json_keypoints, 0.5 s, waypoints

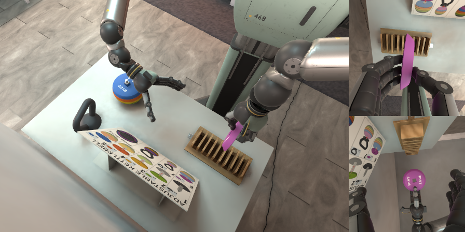R 413 -236 236, 18 90 -40, -98 20 1, 126, tips 0 -87 139, 23 84 140, 0 85 140, -23 84 140. L 432 24 292, 0 1 -100, -16 -99 -1, 12, tips 0 15 144, 23 -14 146, 0 -14 146, -23 -15 146. Base. Camera 761 -92 899, -42 -13 -90, -41 91 6
{"right": {"points": [390.9, -344.2, 284.3, 484.2, -251.2, 235.5, 341.1, -221.7, 236.9], "thumb": [0.0, -86.5, 138.8], "index": [23.0, 84.1, 140.1], "middle": [0.0, 85.0, 140.0], "ring": [-23.0, 83.9, 140.4]}, "left": {"points": [431.8, 22.9, 412.2, 429.3, 8.1, 292.1, 434.2, 39.4, 292.3], "thumb": [0.0, 15.0, 144.0], "index": [23.0, -13.6, 146.3], "middle": [0.0, -14.3, 146.2], "ring": [-23.0, -14.8, 146.3]}, "base": [0.0, 0.0, 0.000]}

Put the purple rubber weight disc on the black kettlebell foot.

{"right": {"points": [415.6, -280.8, 271.1, 510.3, -177.1, 266.4, 366.9, -149.1, 265.9], "thumb": [0.0, -86.8, 138.3], "index": [23.0, 84.1, 140.0], "middle": [0.0, 85.0, 140.5], "ring": [-23.0, 84.0, 140.2]}, "left": {"points": [448.7, -74.0, 442.2, 446.8, -83.3, 322.1, 450.0, -62.9, 322.3], "thumb": [0.0, -16.0, 125.9], "index": [23.0, 6.3, 137.4], "middle": [0.0, 3.5, 138.4], "ring": [-23.0, 2.9, 139.1]}, "base": [-0.2, 0.5, 0.000]}
